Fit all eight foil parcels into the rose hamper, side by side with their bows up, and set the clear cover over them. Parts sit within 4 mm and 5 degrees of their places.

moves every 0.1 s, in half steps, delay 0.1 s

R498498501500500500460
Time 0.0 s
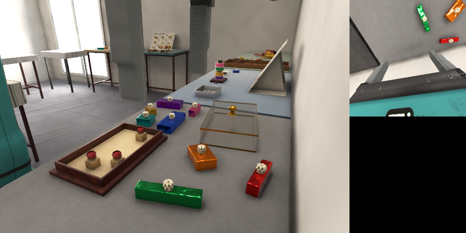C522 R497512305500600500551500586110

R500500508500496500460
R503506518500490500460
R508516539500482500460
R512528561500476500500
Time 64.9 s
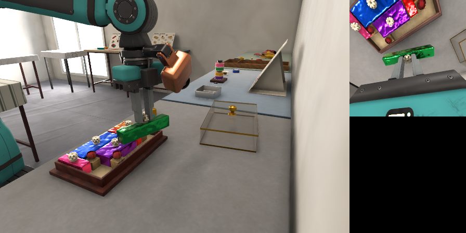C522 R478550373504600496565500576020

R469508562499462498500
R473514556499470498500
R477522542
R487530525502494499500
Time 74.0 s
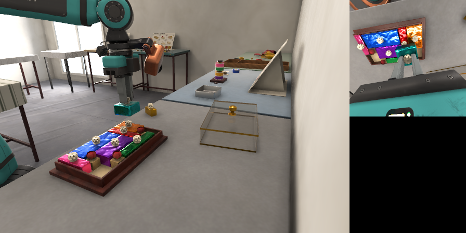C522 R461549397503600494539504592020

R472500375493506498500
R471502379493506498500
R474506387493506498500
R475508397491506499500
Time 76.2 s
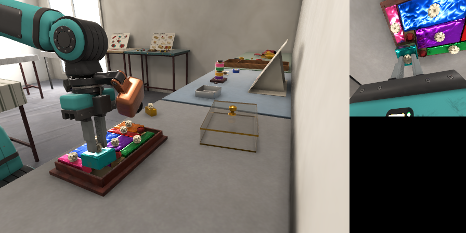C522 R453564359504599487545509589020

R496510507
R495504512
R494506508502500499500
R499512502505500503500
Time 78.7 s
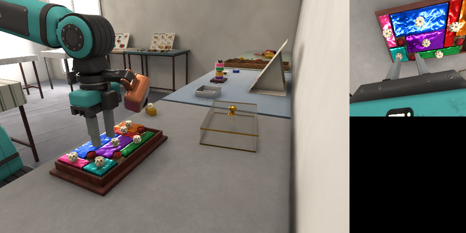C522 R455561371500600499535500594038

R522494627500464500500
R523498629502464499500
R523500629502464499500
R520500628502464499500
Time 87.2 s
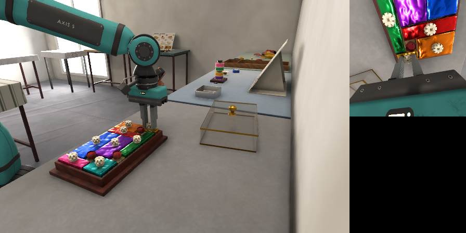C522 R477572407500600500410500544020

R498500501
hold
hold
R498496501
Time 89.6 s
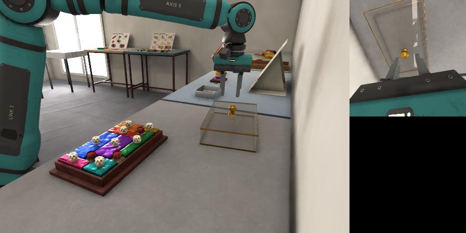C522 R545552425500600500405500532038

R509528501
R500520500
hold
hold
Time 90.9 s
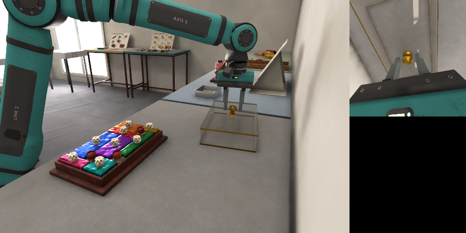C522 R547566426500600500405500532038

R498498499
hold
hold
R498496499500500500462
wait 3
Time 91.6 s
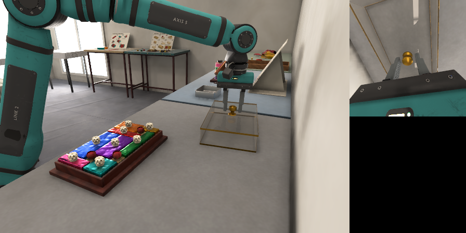C522 R547566426500600500405500532038

hold
hold
hold
hold
R498496501
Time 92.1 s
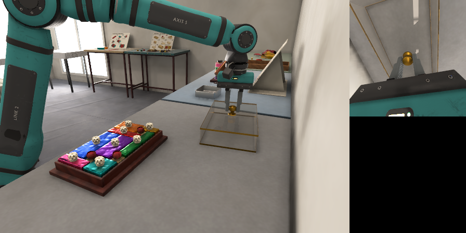C522 R547566426500600500405500532025

R498486501
R496472499
R488444495
R476420491500502500500
R454408481
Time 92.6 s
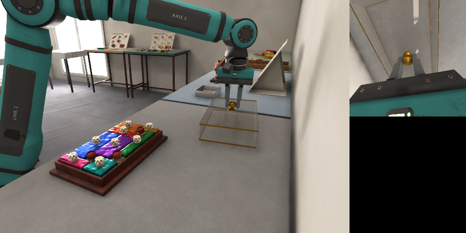C522 R546558425500600500405500532025

R430412471500504500500
R407426462500504500500
R392442456500506500500
R383460452500506500500
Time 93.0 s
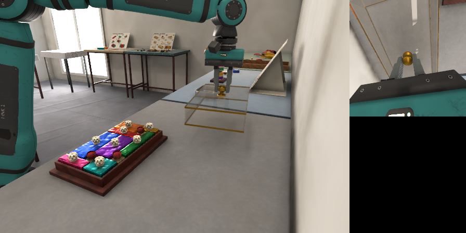C522 R533546420500600500406500534025

R378472450
R377480448500504500500
R377486448500506500500
R378492450
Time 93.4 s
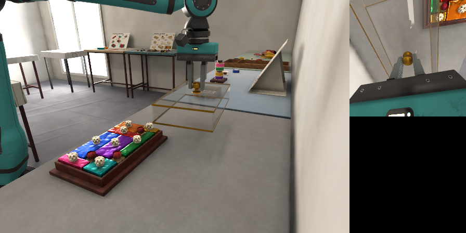C522 R511542410500600500407500537025

R375496448500506500500
R375496448
R375496448498506501500
R377498448
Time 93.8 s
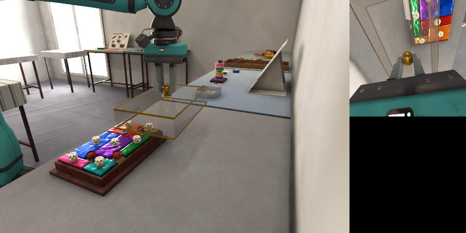C522 R489542401501600500408501540025

R380500449499506502500
R387500453501506502500
R397502458
R412508464500504500500
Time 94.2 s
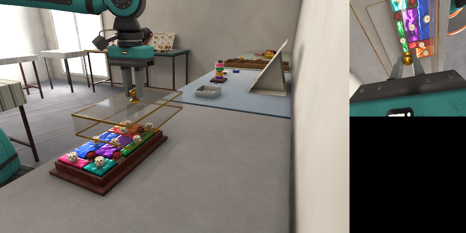C522 R466542391500600500410500544025

R428514470
R452522479
R471528488
R486526496
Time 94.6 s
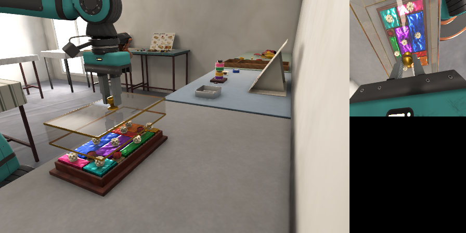C522 R456546386500600500410500544025

R494518500
hold
hold
hold
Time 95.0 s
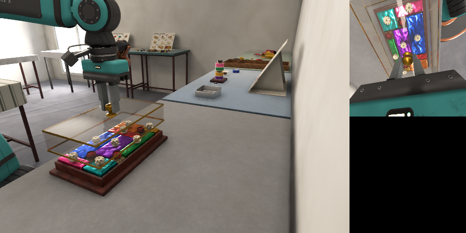C522 R455549386500600500410500544025

R498496501
hold
R498506501
R498522501
R498532501
R498532501
R498520501
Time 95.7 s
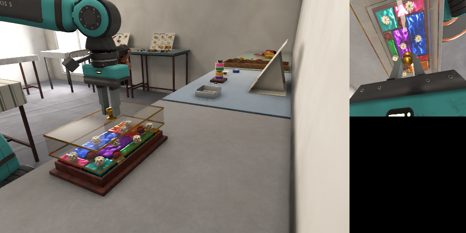C522 R455553386500600500410500544025

R498508501
hold
hold
hold
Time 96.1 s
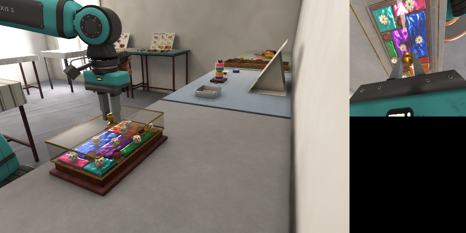C522 R455556386500600500410500544025

R499498502
R499502502500502500500
R499510502
R498516501
R498522501
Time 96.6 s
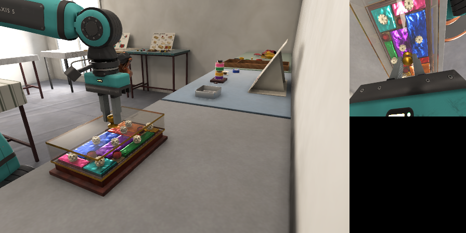C522 R455559386500600500411500545025

R498524501
R498520501
R498514501
hold
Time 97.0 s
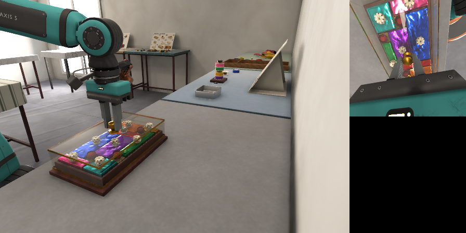C522 R455563386500600500411500545025

hold
hold
R498500501500500500528
hold
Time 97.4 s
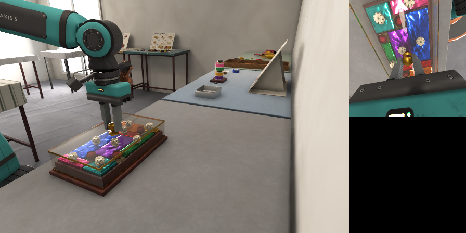C522 R455563386500600500411500545035

hold
hold
hold
R499488502
R499474502
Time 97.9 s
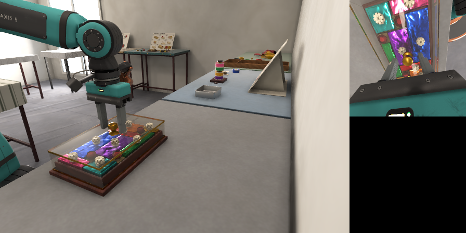C522 R455563386500600500411500545053

R498450501
R494426502
R486402502
R476388503
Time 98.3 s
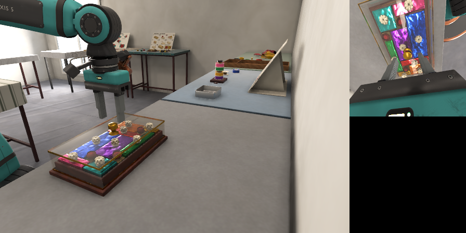C522 R455554386500600500411500545053

R459390504
R447402506
R441426506
R445446506
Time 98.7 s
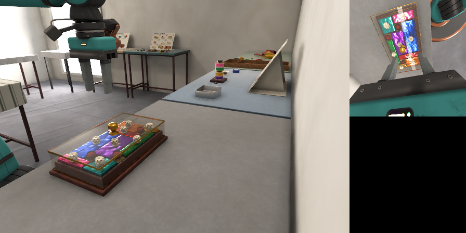C522 R446533387501600500411500545053

R458468505
R472480504
R486490502
hold
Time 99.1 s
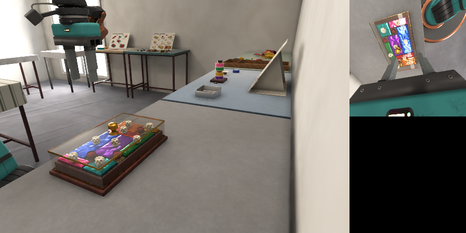C522 R440529387500600500411500545053

R498498501
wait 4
R501500502
hold
hold
hold
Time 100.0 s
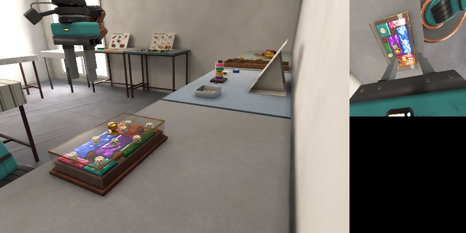C522 R440529387500600500411500545053

hold
hold
hold
hold
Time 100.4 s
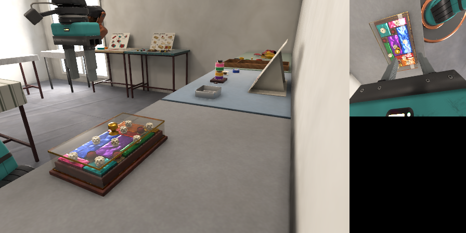C522 R440529387500600500411500545053

hold
hold
hold
hold
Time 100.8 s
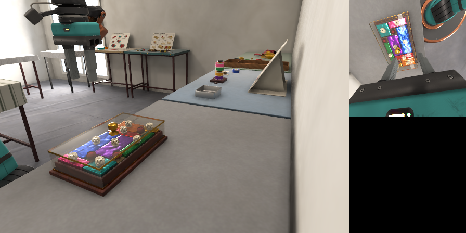C522 R440529387500600500411500545053

done
